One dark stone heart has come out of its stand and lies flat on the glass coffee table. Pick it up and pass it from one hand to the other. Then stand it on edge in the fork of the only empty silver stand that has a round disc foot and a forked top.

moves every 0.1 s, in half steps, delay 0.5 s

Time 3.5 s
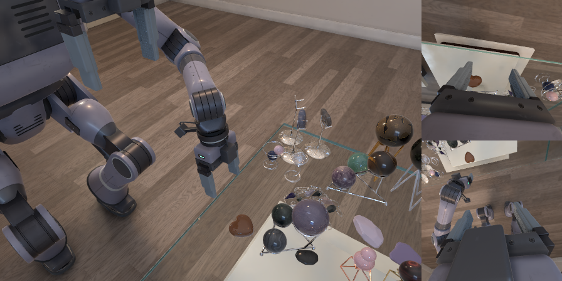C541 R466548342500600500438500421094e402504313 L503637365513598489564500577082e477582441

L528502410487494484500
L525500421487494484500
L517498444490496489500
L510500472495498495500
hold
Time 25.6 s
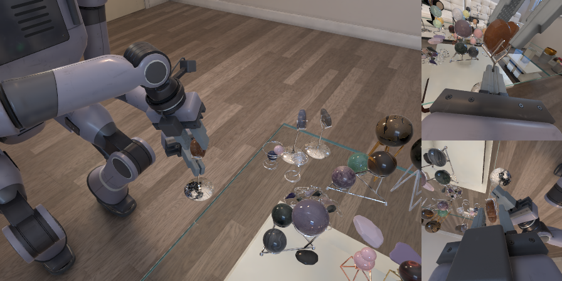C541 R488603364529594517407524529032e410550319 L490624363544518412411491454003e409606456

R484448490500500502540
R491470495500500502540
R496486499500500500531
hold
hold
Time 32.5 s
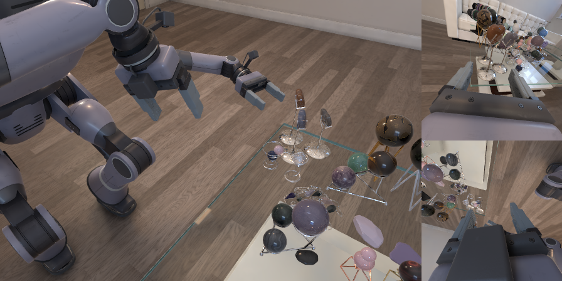C541 R481580359529594517407524529080e406538310 L544628439559518422422491439080e443599478

done
